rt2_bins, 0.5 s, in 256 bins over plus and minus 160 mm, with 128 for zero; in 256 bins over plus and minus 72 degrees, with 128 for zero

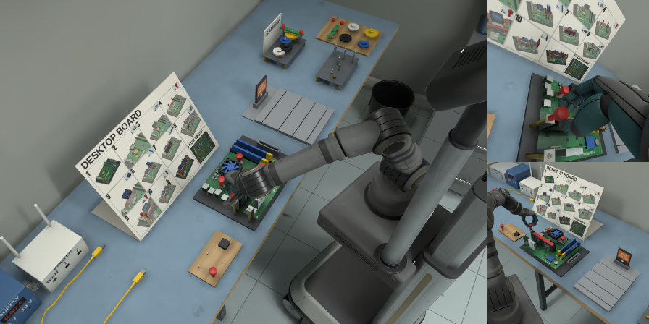R 344 371 123, 0 0 -100, 96 -27 0, 13, tips 4 27 103, 21 52 105, 6 53 105. Base. Camera -177 807 1157, 45 -41 -79, -67 -74 0

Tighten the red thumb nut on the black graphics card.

0 128 128 127 129 128 129 172 132 122 129 128 135 128 128 132 128 128 128 128
